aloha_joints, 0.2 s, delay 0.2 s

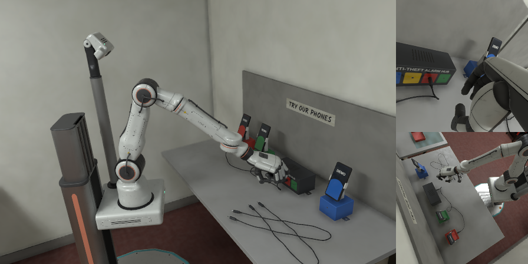R joints 6 13 118 -87 4 96, 702 -54 884, 23 5 -97, 93 -29 21, 11, tips 24 43 155, 25 90 156, 8 61 105, -14 57 94, -30 56 84. Torso joints 419. Base. Camera 348 -1333 1697, 2 92 -38, 100 -5 -7
[0.106, 0.224, 2.053, -1.515, 0.065, 1.683, 0.08, 0.024, 0.043, 0.155, 0.025, 0.090, 0.156, 0.008, 0.061, 0.105, -0.014, 0.057, 0.094, -0.030, 0.056, 0.084, 0.419, 0.000, 0.000, 0.000]

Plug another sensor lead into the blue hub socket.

[0.334, 0.281, 1.991, -1.739, -0.483, 1.760, 0.08, 0.024, 0.043, 0.154, 0.024, 0.090, 0.157, 0.008, 0.062, 0.105, -0.014, 0.057, 0.094, -0.030, 0.056, 0.084, 0.419, 0.000, 0.000, 0.000]
